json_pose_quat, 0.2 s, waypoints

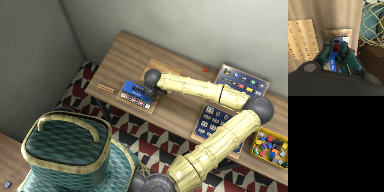R 558 -47 929, 0 0 -100, -89 45 -1, 21. Base. Camera 64 -168 2269, 33 11 -94, 34 -94 1
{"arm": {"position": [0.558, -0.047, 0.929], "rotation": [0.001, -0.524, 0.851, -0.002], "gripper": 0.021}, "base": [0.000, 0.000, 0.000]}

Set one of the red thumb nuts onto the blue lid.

{"arm": {"position": [0.559, -0.047, 0.925], "rotation": [0.001, -0.398, 0.917, 0.000], "gripper": 0.000}}
